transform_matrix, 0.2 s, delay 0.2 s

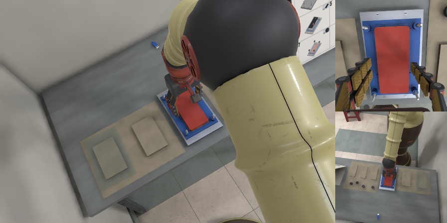R 509 -353 70, 0 0 -100, -46 -89 0, 79. Base. Camera 236 -28 900, 33 -29 -90, -82 -55 -13
matrix: 0.888 -0.460 0.000 0.509 -0.460 -0.888 0.004 -0.353 -0.002 -0.004 -1.000 0.070; gripper: 0.079
base: 0.000 0.000 0.000

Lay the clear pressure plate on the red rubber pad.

matrix: 0.884 -0.468 -0.006 0.542 -0.468 -0.884 -0.001 -0.270 -0.005 0.004 -1.000 0.086; gripper: 0.119
